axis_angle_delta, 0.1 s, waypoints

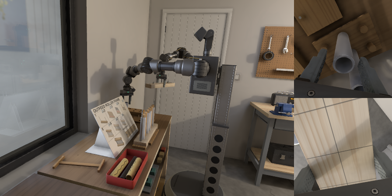R 500 -298 290, 0 0 -100, 91 -42 0, 85. L 670 135 159, 0 1 -100, 54 84 1, 56. Camera -52 1451 545, 36 -91 -21, -92 -38 6

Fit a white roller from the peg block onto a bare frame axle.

right position: -0.1 0.0 0.3; rotation: -0.07 -0.21 0.98 0.2; gripper: 7.5
left position: -0.1 0.0 -0.3; rotation: -0.07 -0.99 0.10 0.1
